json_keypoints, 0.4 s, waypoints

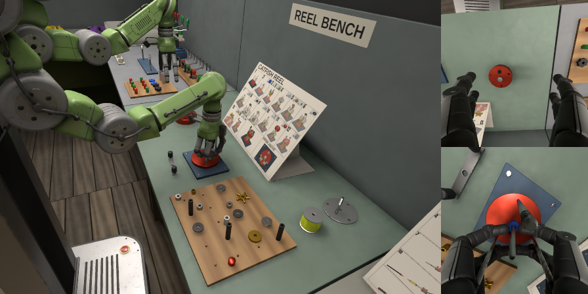R 508 -25 40, 0 0 -100, 78 63 0, 11, tips 18 -14 131, 18 13 130, -18 7 128, -18 -6 127. L 444 373 199, 0 0 -100, -1 100 0, 126, tips 18 74 147, 18 -74 147, -18 -74 147, -18 74 147. Base. Camera 273 -710 588, 30 76 -57, 94 -33 6
{"right": {"points": [508.2, -24.9, 160.5, 496.2, -34.9, 40.5, 520.2, -15.3, 40.5], "thumb": [18.4, -14.2, 130.6], "index": [18.4, 12.8, 130.4], "middle": [-18.4, 6.6, 127.8], "ring": [-18.4, -6.4, 127.3]}, "left": {"points": [443.5, 373.2, 319.1, 443.1, 445.9, 198.9, 444.9, 299.8, 199.4], "thumb": [18.4, 74.0, 146.6], "index": [18.4, -74.1, 146.5], "middle": [-18.4, -74.1, 146.5], "ring": [-18.4, 74.1, 146.5]}, "base": [0.0, 0.0, 0.000]}

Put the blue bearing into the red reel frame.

{"right": {"points": [508.2, -24.6, 160.1, 492.4, -37.8, 40.1, 524.0, -12.2, 40.1], "thumb": [18.4, -20.2, 130.4], "index": [18.4, 18.7, 130.3], "middle": [-18.4, 12.5, 127.9], "ring": [-18.4, -12.4, 127.4]}, "left": {"points": [443.8, 373.1, 319.0, 443.4, 445.9, 198.9, 445.1, 299.8, 199.2]}, "base": [0.1, 0.0, 0.000]}
